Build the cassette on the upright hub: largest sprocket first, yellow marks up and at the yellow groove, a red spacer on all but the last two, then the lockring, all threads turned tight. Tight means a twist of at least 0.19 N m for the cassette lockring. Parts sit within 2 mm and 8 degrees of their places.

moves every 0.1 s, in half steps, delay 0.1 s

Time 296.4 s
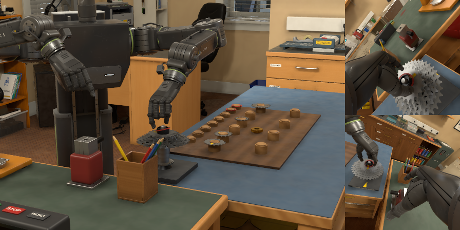C515 R440580605521596520569500428058t512491604i512587604m505537562r492534555l482532550e348555646 L491606615500600500560500580029t513489604i513433605m505464562r492466556l482467551e533555702

L499520502
L499514504
L499508504
hold
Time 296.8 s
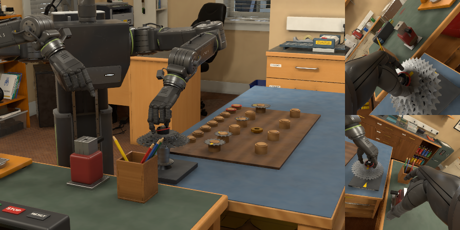C515 R440580605521596520569500428058t512491604i512587604m505537562r492534555l482532550e348555646 L491609615500600500560500580029t513489604i513433605m505464562r492466556l482467551e533556701

hold
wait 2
Lt499500500i499499501
Lt500495500i500504500
Li500505500
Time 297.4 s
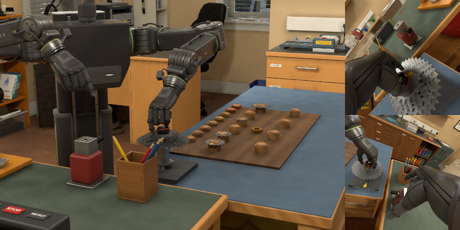C515 R440580605521596520569500428058t512491604i512587604m505537562r492534555l482532550e348555646 L491610615500600500559500580029t513489604i513433605m505464562r492466556l482467551e533556701

Lt500495500
Lt500495500i500505500
Ll501500499
Lt500492499i500508499m500500498r500500498l501500498
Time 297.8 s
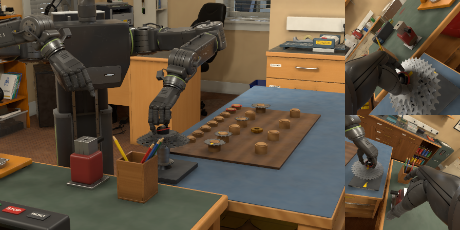C515 R440580605521596520569500428058t512491604i512587604m505537562r492534555l482532550e348555646 L491610615500600500559500580022t513485605i513437605m505464562r492466556l482467551e533556701

L499502502t500491498i501509498m500500497
Lt500490498i501509498r500500497l501500498
Li501506499m500500497l501500498
Li500504500m500500497r500500498
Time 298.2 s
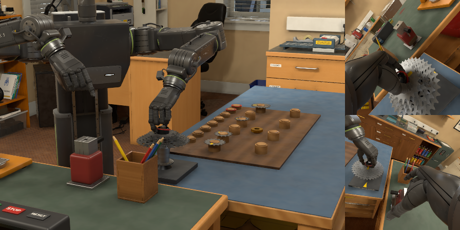C515 R440580605521596520569500428058t512491604i512587604m505537562r492534555l482532550e348555646 L491610615500600500559500580015t513481604i513444604m505464560r492466553l483467548e533556701

Lt500494499i500502500r500500498l500500498
Lt500495499i499500500m500500497r500500498l500500498
Lt500497500i500499500
Lt499498500i499498501m500499500r500499499l500499499
Li500498501m500500502r500499500l500499501
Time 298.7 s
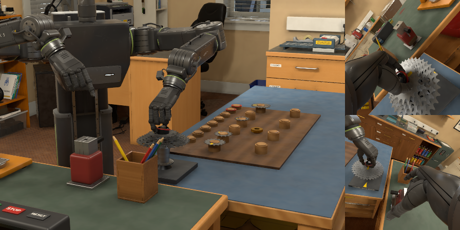C515 R440580605521596520569500428058t512491604i512587604m505537562r492534555l482532550e348555646 L491610615500600500560500580015t513482604i513444604m505464555r492466551l482467546e533556701

Lt499499500m500500503r500499501
Li500498500r500500502l500500502
Li499497500m500500502r500500502
L499498502t499499500m500500502r500500502l500501502
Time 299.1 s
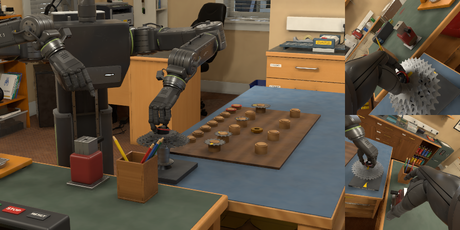C515 R440580605521596520569500428058t512491604i512587604m505537562r492534555l482532550e348555646 L491610615500600500559500580017t513482604i513443605m505463558r492466552l482466547e533556701

L499496502m500500502
L502494501
L502492501m500500501r500500501
L499490502m500500501
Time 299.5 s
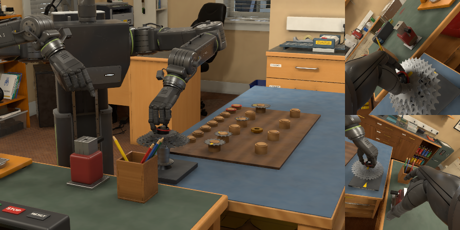C515 R440580605521596521569500428058t512491604i512587604m505537562r492534555l482532550e348555646 L491609615500600500559500580019t513483605i513440605m505464560r492466554l482467549e533556701

L499492502l500500501
L499494502
Li500501500
Lt499497500l500500499
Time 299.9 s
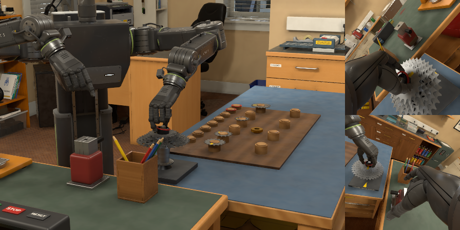C515 R440580605521596520569500428058t512491604i512587604m505537562r492534555l482532550e348555646 L491608615500600500559500580019t513483605i513440605m505464561r492466554l482467549e533556702

Li500502500m500500499r500500499
Li500501500
hold
Lt499498499
hold
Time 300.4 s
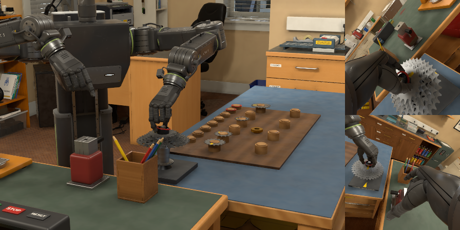C515 R440580605521596520569500428058t512491604i512587604m505537562r492534555l482532550e348555646 L491608615500600500559500580019t513483605i513440605m505464560r492466553l482467548e533556702

Lm500500501r500500501
Li500499500l501500501
Lt500498500
Li500501500
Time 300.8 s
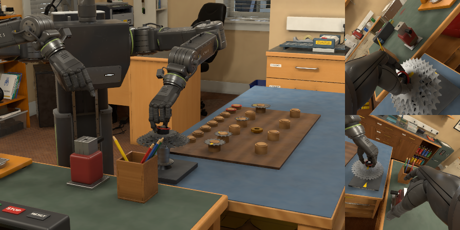C515 R440580605521596520569500428058t512491604i512587604m505537562r492534555l482532550e348555646 L491608615500600500559500580019t513483604i513440605m505464560r492466554l482467548e533556702

Lt500495499i501504499m500500499r500500499l500500499
Lm500500498r500500498
Lt499495499l500500498
Lt499495499m500500498r500500498
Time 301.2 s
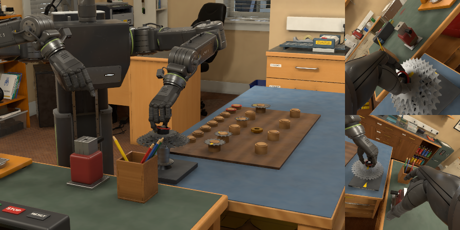C515 R440580605521596520569500428058t512491604i512587604m505537562r492534555l482532550e348555646 L491608615500600500559500580017t514483604i513442605m505464560r492466553l482467548e533556702

Ll500499499
Li499502500l500499499
Lt500494499i500503500m500499499r499499499
Lt500493499m500499498l500500499
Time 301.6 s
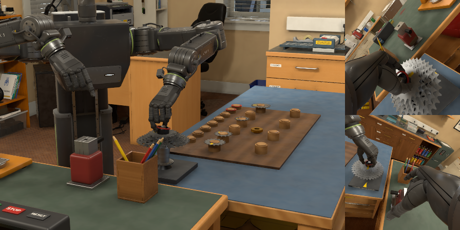C515 R440580605521596520569500428058t512491604i512587604m505537562r492534555l482532550e348555646 L491608615500600500559500580017t514482604i513442605m505464558r492466551l482466546e533556702

Lt499494499r500499498l500500499
Lt499495500i500502500r500500499
Lt499497500i500501500m500500501
Li499500500r500501501l501500501
Lt499498500i499499500m500501502r500501502
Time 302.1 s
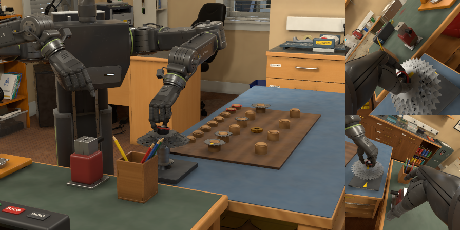C515 R440580605521596520569500428058t512491604i512587604m505537562r492534555l482532550e348555646 L491608615500600500559500580018t514482605i513442605m505463557r492465550l482466546e533556702

Lm500501502l500500502
Lm500500502r500500502
Lm500500502
Lt499498499r500500502l500501501
Lm500500502
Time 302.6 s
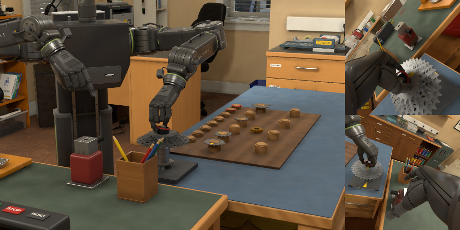C515 R440580605521596520569500428058t512491604i512587604m505537562r492534555l482532550e348555646 L491608615500600500559500580018t514483605i513441605m505464560r492466553l482467548e533556702

L499500502504500499500
L498500501509500496500l501500501
L498502499513500491500t499499500
L498502499516500488500
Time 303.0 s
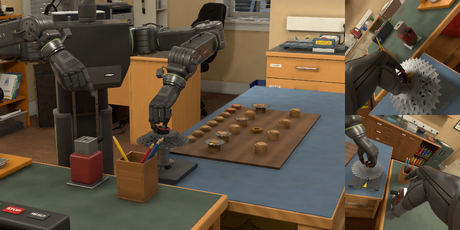C515 R440580605521596520569500428058t512491604i512587604m505537562r492534555l482532550e348555646 L491609615502600504559496580018t513483604i512440605m505464561r492466554l482467549e531555700

L498502499513500489500
L498500499510500492500i500499500m500500502r500500501l500500501
hold
Lt499498500m500500501
